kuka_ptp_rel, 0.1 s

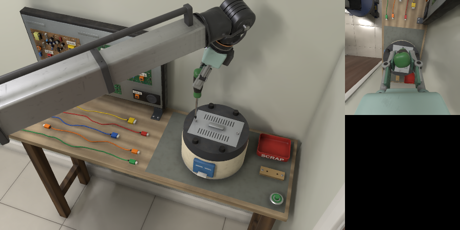R joints 41 95 216 219 13 -111 -138, 713 -504 326, -6 34 -94, 98 17 0, 32. Torso joints 707. Base. Camera -15 -709 986, 63 25 -73, 37 -93 0

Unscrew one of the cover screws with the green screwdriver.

PTP_REL {A1 0.38, A2 0.14, A3 -8.2, A4 -8.2, A5 1.35, A6 3.83, A7 11.96}
GRIP(0.0)
